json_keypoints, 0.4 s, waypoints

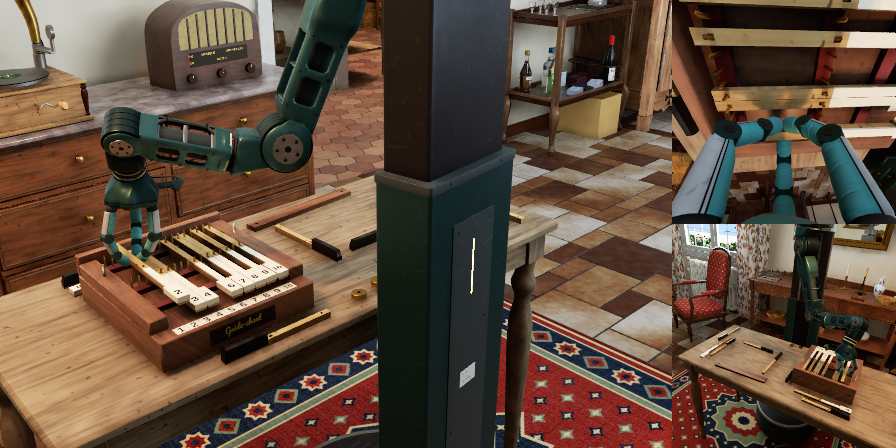R 324 318 107, -8 13 -99, -80 58 14, 9, tips 0 -11 149, 6 4 152, -18 10 153. Base. Camera -769 934 680, 64 -66 -40, -73 -68 -3
{"arm": {"points": [332.9, 302.0, 225.6, 335.5, 309.0, 105.0, 312.1, 326.0, 109.0], "thumb": [0.0, -10.7, 149.1], "index": [6.5, 3.7, 151.8], "middle": [-17.9, 10.3, 152.6]}, "base": [0.0, 0.0, 0.000]}

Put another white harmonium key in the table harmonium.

{"arm": {"points": [333.0, 302.0, 220.1, 331.8, 311.7, 100.0, 315.8, 323.4, 102.8], "thumb": [0.0, -10.2, 149.3], "index": [-2.7, -1.5, 146.2], "middle": [-6.3, 3.9, 147.4]}}
